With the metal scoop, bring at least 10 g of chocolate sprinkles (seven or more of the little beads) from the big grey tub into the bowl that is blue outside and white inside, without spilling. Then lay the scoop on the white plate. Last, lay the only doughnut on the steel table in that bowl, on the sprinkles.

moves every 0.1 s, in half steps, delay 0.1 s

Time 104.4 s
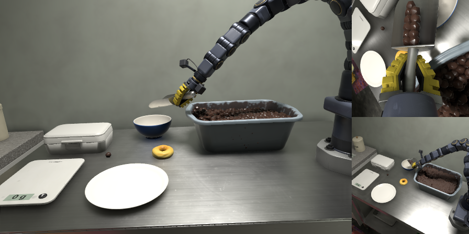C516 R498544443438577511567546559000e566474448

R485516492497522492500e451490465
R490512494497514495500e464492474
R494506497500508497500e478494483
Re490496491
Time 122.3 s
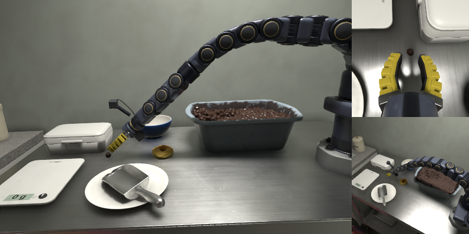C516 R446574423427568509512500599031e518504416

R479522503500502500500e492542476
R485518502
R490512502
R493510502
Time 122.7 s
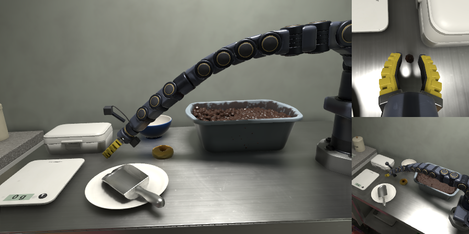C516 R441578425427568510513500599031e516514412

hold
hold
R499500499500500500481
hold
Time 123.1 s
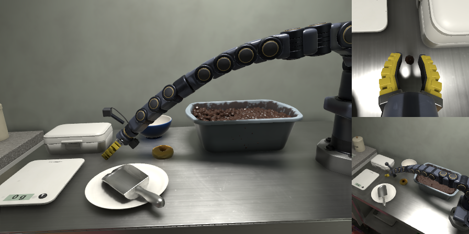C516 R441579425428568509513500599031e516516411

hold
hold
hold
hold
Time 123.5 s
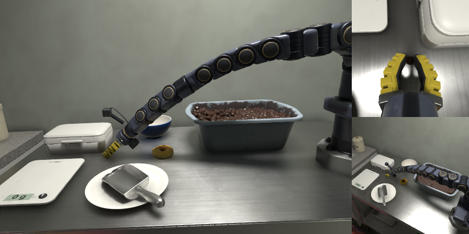C516 R441579425428568509513500599014e516517411

R501492501
R506484500
R511468499
R518454500
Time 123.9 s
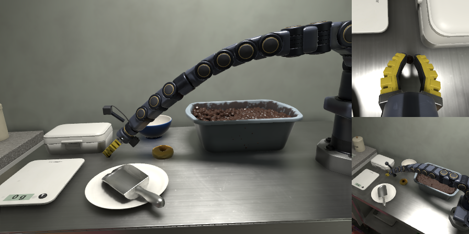C516 R441576424427568509513500599014e516514411

R530444503500498494500
R543438503499494489500
R558432504498492485500
R574428507498490482500
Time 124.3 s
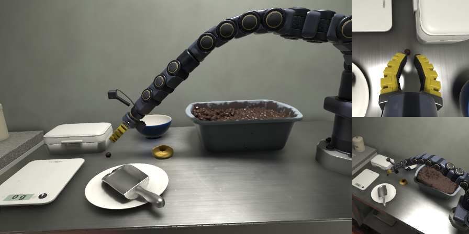C516 R449563425431572508511500599014e518497415

R580432510498490482500
R581438508498490482500
R586448512499492480500e547418507
R591458515499494480500e547426504
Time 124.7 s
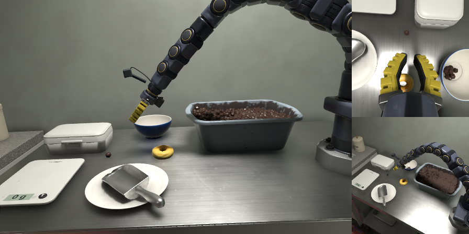C516 R466549427440580502504500600014e528475420

R597464517499496480500
R599466518499496480500
R600474520499496480500
R599482518499498483500
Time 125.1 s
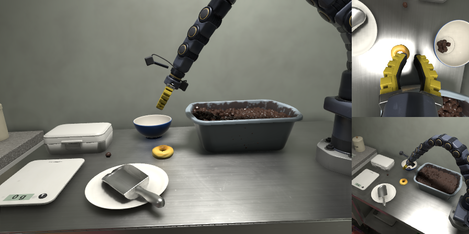C516 R487541432451587501500499600014e539460422

R596492519499498486500
R596504519498498485500
R592514517499500486500
R586526518499500489500
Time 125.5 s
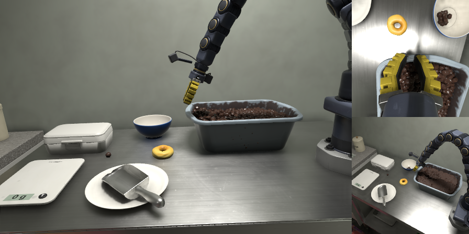C516 R508540436461592500500500600014e551452426

R569532513500500492500
R550538510500500494500
R534540504
R526538501
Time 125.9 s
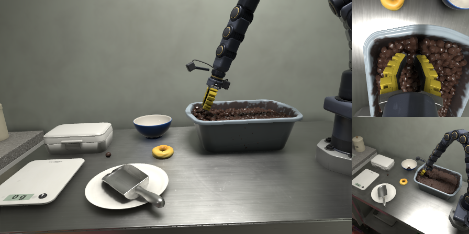C516 R522547439465594500500500600014e558454434

R516526501
R507516501
hold
hold
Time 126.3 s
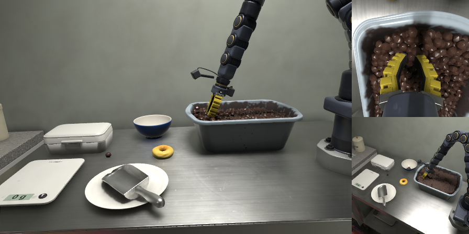C516 R525552439466594500500500600014e559459439

R500500500
hold
hold
R500500500500500500514
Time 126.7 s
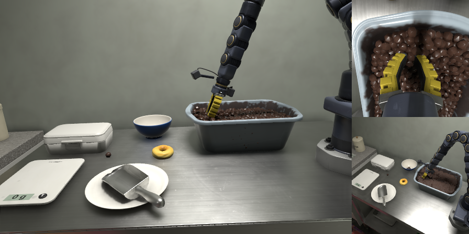C516 R525552439466594500499500600014e559459439

hold
hold
hold
hold
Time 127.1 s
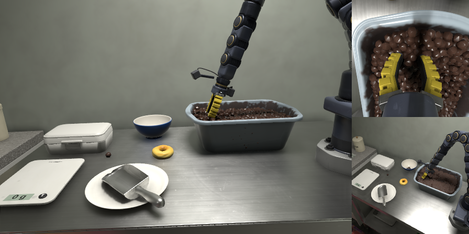C516 R525552439466594500499500600030e559459439

hold
hold
hold
hold
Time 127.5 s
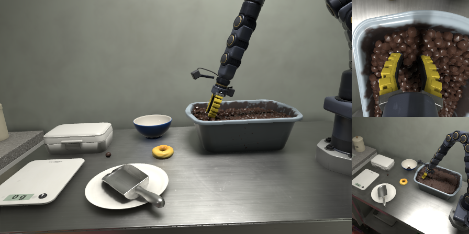C516 R525552439466594500499500600030e559459439

hold
hold
hold
hold
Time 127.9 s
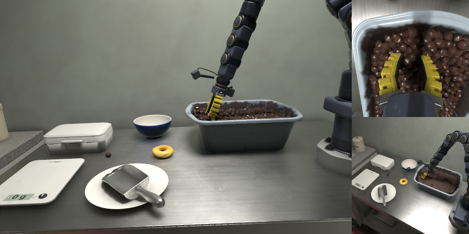C516 R525552439466594500499500600030e559459439

hold
hold
hold
hold
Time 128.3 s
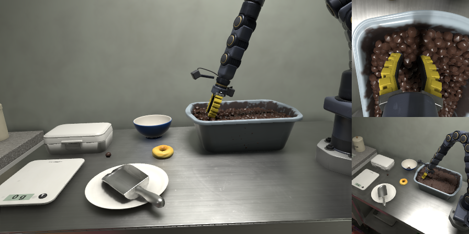C516 R525552439466594500499500600030e559459439

hold
hold
hold
hold
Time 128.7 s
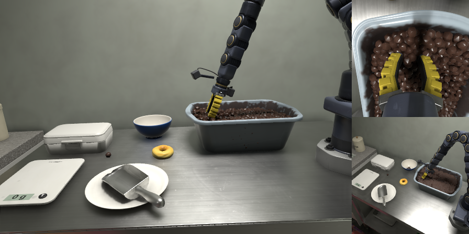C516 R525552439466594500499500600030e559459439

hold
hold
hold
hold
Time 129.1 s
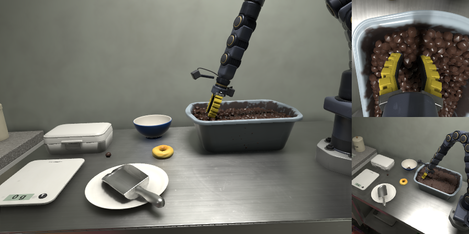C516 R525552439466594500499500600030e559459439

hold
hold
hold
hold
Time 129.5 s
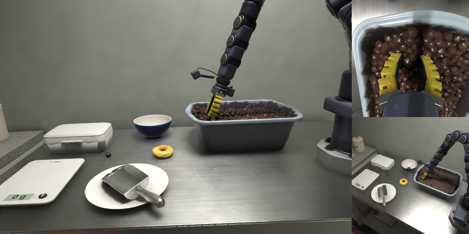C516 R525552439466594500499500600030e559459439

hold
hold
hold
hold
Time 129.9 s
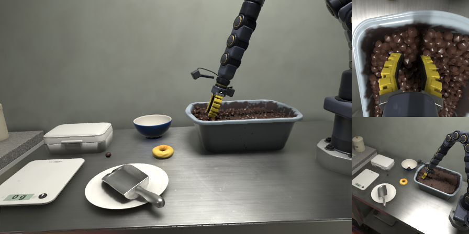C516 R525552439466594500499500600030e559459439

hold
hold
hold
hold
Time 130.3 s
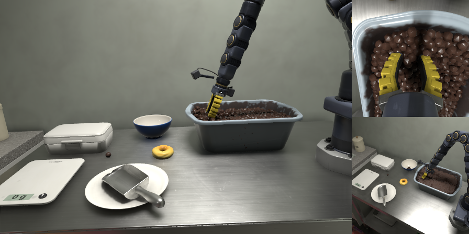C516 R525552439466594500499500600030e559459439

hold
hold
hold
hold
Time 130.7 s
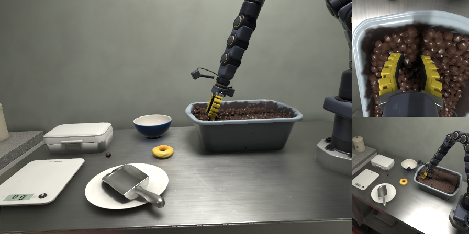C516 R525552439466594500499500600030e559459439

hold
hold
hold
hold
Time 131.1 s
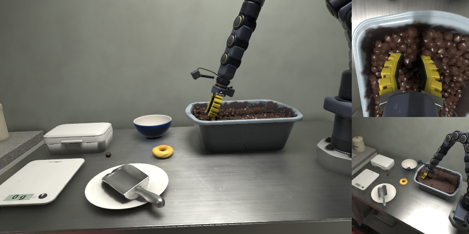C516 R525552439466594500499500600030e559459439

hold
hold
hold
hold
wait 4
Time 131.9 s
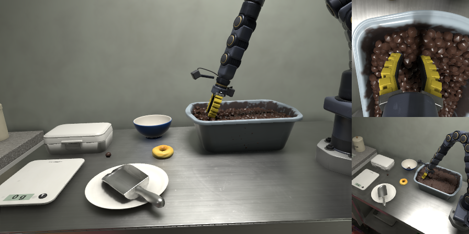C516 R525552439466594500499500600030e559459439

hold
hold
hold
hold
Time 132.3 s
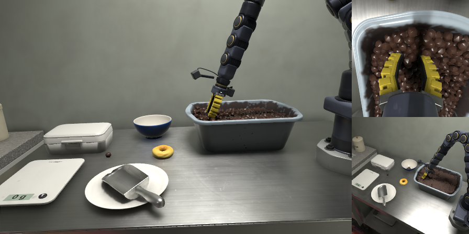C516 R525552439466594500499500600030e559459439

hold
hold
hold
hold
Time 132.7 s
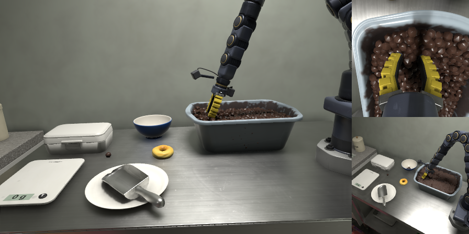C516 R525552439466594500499500600030e559459439

hold
hold
hold
hold
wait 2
